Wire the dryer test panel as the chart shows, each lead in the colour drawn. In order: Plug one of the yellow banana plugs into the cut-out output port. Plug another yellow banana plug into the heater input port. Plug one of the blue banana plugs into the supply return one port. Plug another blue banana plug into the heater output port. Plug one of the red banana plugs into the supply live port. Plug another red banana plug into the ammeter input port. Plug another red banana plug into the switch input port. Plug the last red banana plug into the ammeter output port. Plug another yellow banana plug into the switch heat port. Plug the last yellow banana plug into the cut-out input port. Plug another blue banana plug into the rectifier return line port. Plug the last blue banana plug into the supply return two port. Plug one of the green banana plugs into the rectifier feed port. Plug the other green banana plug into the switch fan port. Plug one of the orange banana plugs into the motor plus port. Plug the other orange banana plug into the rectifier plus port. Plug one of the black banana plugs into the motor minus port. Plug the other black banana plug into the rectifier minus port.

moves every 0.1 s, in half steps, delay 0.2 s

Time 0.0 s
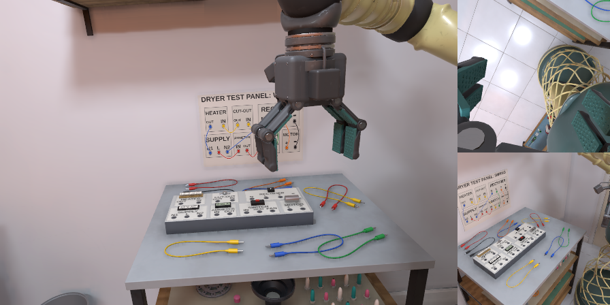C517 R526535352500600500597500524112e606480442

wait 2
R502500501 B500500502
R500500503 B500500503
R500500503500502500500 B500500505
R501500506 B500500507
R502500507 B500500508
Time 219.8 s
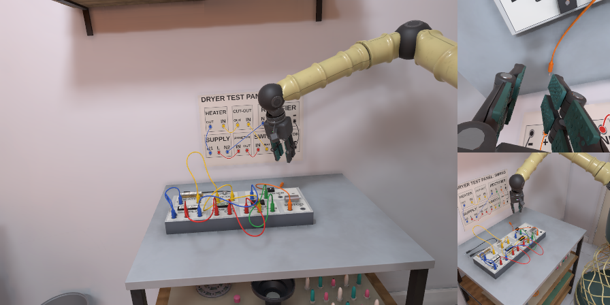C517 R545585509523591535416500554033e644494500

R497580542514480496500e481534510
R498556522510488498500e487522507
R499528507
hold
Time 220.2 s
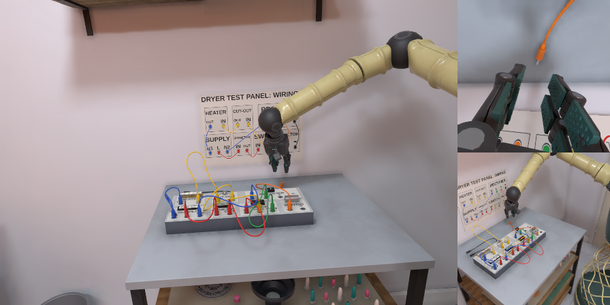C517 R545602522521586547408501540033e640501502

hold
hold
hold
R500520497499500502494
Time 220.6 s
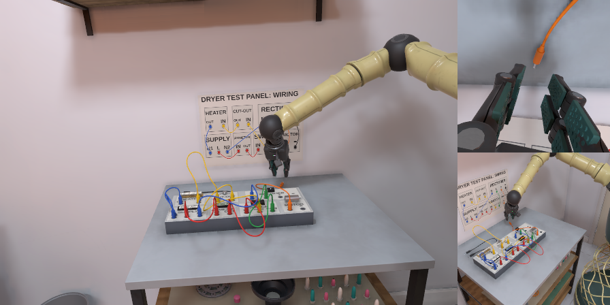C517 R545604522521585549408500539033e640502502

R501538496496502502491
R503544497496502502500
R501540498e495524506
R501532496499500502500e495524506
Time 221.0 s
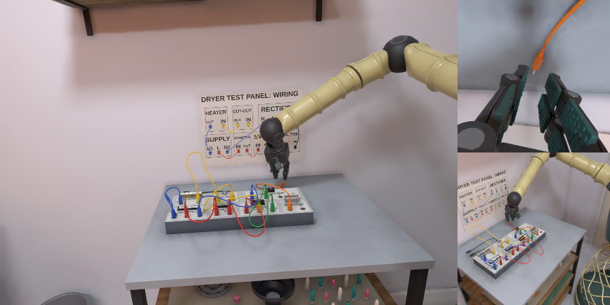C517 R545609522520586547408500540024e639504503

R500524497
hold
hold
R500506500500500500476
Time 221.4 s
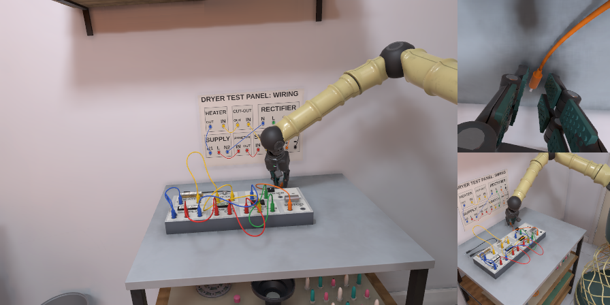C517 R545615521520586546408500540024e638507504

hold
hold
hold
hold
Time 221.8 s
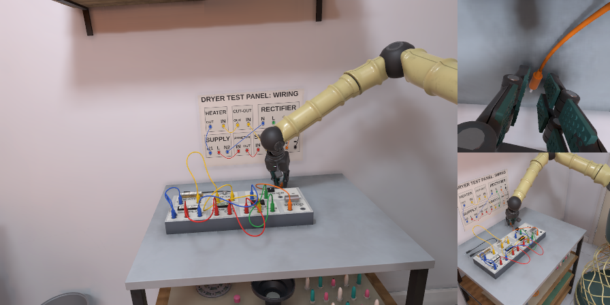C517 R545615521520586546408500540010e638507504

hold
R499498502
R499484502
R500466500
R500448497e514480496
R500448497e514482496
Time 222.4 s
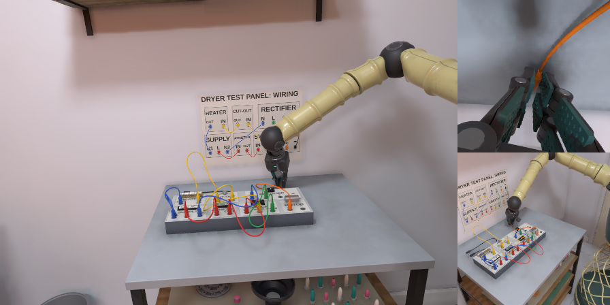C517 R545613522520586546408500540010e639505503

R500460500e508486496
R500476500
R498488499
R498496499
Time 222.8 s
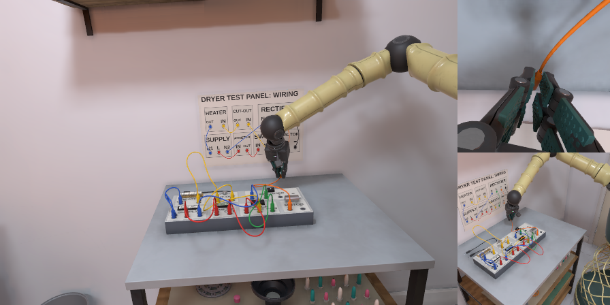C517 R545604521520586546408500540010e642502503

hold
R500500500
R501494496497504500500
R500480487492508504500
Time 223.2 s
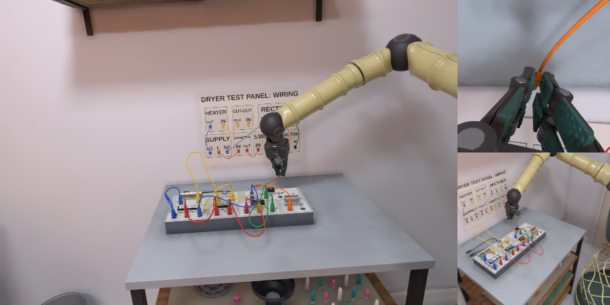C517 R545603521520586546408500540010e642501503

R503462474482516509500
R506442461474524513500e544494503
R505428453471530517500e554494503
R502420447468532520500e558492501
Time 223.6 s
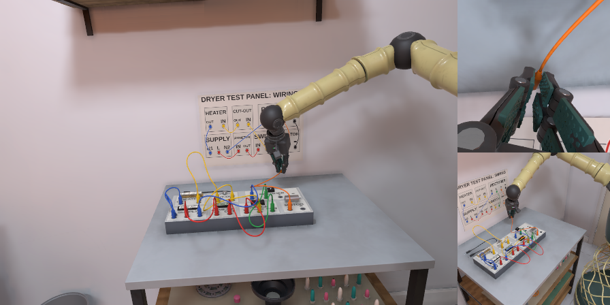C517 R546595516519592534414499550010e647500503

R501416444467532525500e561494501
R503418443469534526500e567500500
R501424442469534529500
R500436440470534530500
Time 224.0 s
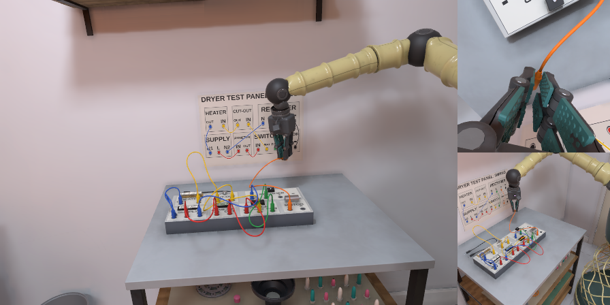C517 R546578505507599509429499570010e660499503

R497450441473532530500
R495470439478532531500
R495490449482528529500
R496506463487520523500e546530504
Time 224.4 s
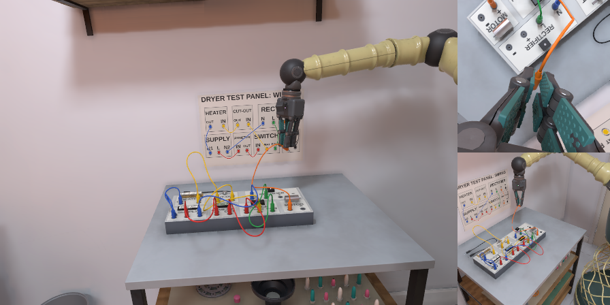C517 R546568492485598491448499585010e674500502

R495516475489514517500e529530506
R494518482493510512500e520522504
R492526481494512513500e520524504
R489546473492518519500
